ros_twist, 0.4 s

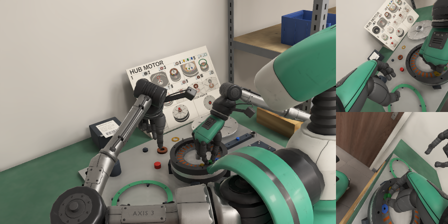R 414 5 105, -1 0 -100, 1 100 0, 2, tips 15 36 124, 16 61 126, 6 44 66, -10 42 59, -22 40 54. L 469 147 215, -1 1 -100, -91 41 1, 36, tips 15 -21 124, 24 -73 125, 6 -72 125, -10 -40 66, -21 -39 60. Base. Camera -269 554 742, 76 -46 -46, -56 -83 -9

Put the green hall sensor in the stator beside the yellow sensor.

right_twist: {linear: {x: -0.001, y: 0.000, z: 0.012}, angular: {x: 0.00, y: 0.00, z: 0.00}}
right_gripper: {position: 0.007}
right_thumb: {thumb_x: 0.000, thumb_y: -0.009, thumb_z: 0.001}
right_index: {index_x: 0.000, index_y: 0.009, index_z: 0.001}
right_middle: {middle_x: 0.000, middle_y: 0.000, middle_z: 0.000}
right_ring: {ring_x: 0.000, ring_y: 0.000, ring_z: 0.000}
right_little: {little_x: 0.000, little_y: 0.000, little_z: 0.000}
left_twist: {linear: {x: 0.000, y: 0.000, z: 0.000}, angular: {x: 0.00, y: 0.00, z: 0.00}}
left_gripper: {position: 0.036}
left_thumb: {thumb_x: 0.000, thumb_y: 0.000, thumb_z: 0.000}
left_index: {index_x: 0.000, index_y: 0.000, index_z: 0.000}
left_middle: {middle_x: 0.000, middle_y: 0.000, middle_z: 0.000}
left_ring: {ring_x: 0.000, ring_y: 0.000, ring_z: 0.000}
left_little: {little_x: 0.000, little_y: 0.000, little_z: 0.000}
cmd_vel: {linear: {x: 0.000, y: 0.000}, angular: {z: 0.000}}
